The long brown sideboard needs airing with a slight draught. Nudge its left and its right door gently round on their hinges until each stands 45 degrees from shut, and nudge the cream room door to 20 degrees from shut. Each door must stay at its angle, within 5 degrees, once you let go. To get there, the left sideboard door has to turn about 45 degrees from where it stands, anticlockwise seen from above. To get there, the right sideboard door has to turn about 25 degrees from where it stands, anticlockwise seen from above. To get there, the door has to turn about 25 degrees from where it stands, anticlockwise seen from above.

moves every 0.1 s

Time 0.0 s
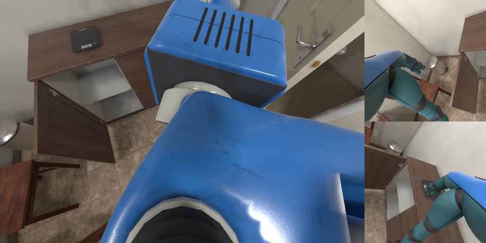C568 R444541370500600500405500530096t515488623i521606624m504606625e527550369 L371515294500600500595500470096t515512623i521394624m504394625e407500210 E427568

R501498498 L501499498
E508497
E529490
E560480
E593469
E623459
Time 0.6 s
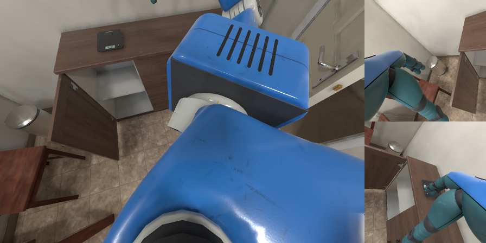C564 R471542376500600500412500548096t515488623i521606624m504606625e552551360 L384516316500600500588500452096t515512623i521394624m504394625e403501227 E438564

E643451
E654448
L500498498 E653448
E642452
E619460
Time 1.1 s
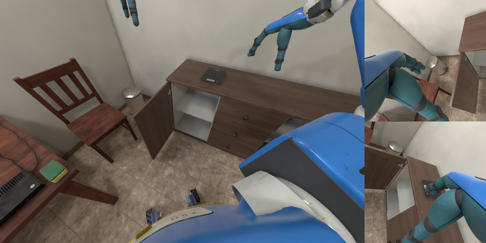C549 R577547351500600500470500595096t515488623i521606624m504606625e623555283 L472520368500600500530500405096t515512623i521394624m504394625e424506291 E482549

E587470
E551482
hold
hold
hold
